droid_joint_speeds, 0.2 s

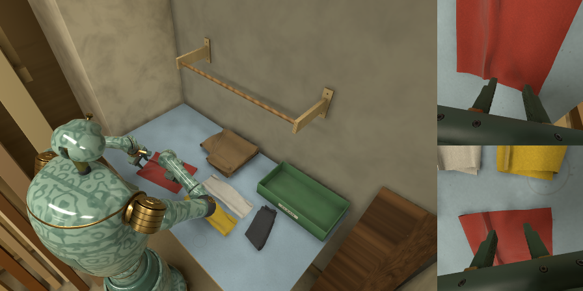R joints 51 19 -63 109 84 -132 26, 440 -65 57, 26 -1 -97, -97 0 -26, 44. L joints 64 44 -78 119 84 -106 15, 437 177 57, 25 1 -97, -97 0 -25, 44. Torso joints 350. Base. Camera -227 -674 1158, 62 34 -70, 46 -89 -2

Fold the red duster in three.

[0.06, 0.02, -0.08, 0.00, 0.61, -0.18, 0.34, 0.60, 0.07, 0.01, -0.08, 0.01, 0.51, -0.15, 0.09, 0.58, 0.000, 0.000, 0.000, 0.00]
